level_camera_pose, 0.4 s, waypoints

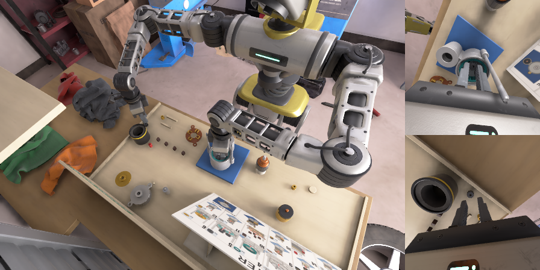R -334 684 557, 0 100 0, -30 0 95, 24. L 4 643 347, 0 100 0, -18 0 -98, 17. Base. Camera 1586, -9 83 54, 99 11 0
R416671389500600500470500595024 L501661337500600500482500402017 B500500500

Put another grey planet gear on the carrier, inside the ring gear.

R416679388 L501661337500600500482500402007
